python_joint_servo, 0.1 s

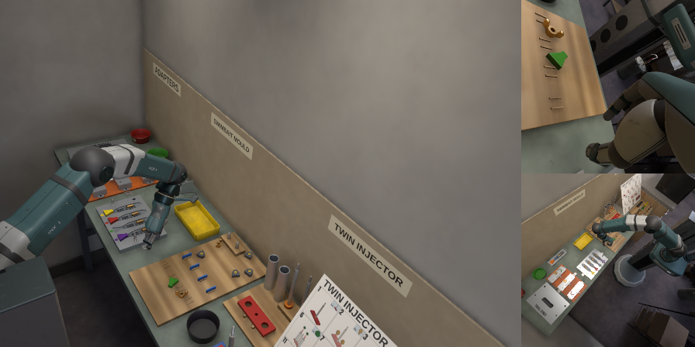R joints 65 59 68 91 163, 268 -456 82, 14 11 -98, -62 78 0, 23, tips 15 20 124, 15 73 125, 7 43 74. Torso joints 628. Base. Camera -674 -74 1069, 63 -53 -57, -58 -81 12
arm.servo_j([1.134, 1.031, 1.187, 1.588, 2.847])
arm.gripper.move(0.023)
arm.move_thumb(0.015, 0.020, 0.124)
arm.move_index(0.015, 0.073, 0.125)
arm.move_middle(0.007, 0.043, 0.074)
torso.move(0.628)
base.move(0.000, 0.000, 0.000)

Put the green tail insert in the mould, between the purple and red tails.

arm.servo_j([1.131, 1.033, 1.184, 1.589, 2.849])
arm.move_thumb(0.015, 0.021, 0.124)
base.move(-0.053, 0.000, 0.001)
